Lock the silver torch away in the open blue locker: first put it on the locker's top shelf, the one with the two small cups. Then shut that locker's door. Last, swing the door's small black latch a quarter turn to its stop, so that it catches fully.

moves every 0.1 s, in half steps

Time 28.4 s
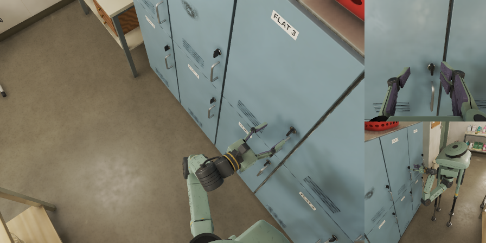C567 R559742337583505556556499417070e496823332

hold
hold
hold
hold
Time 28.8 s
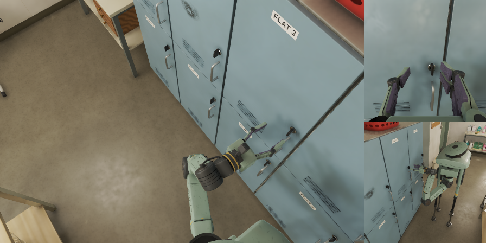C567 R559742337583506556556499417070e496823332

hold
hold
hold
hold
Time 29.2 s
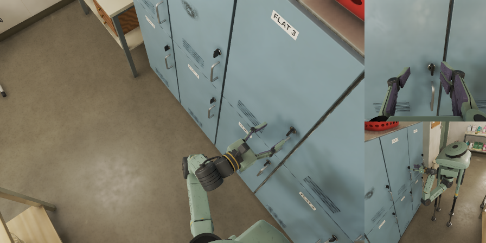C567 R560742337583505556556500417070e496823332

done
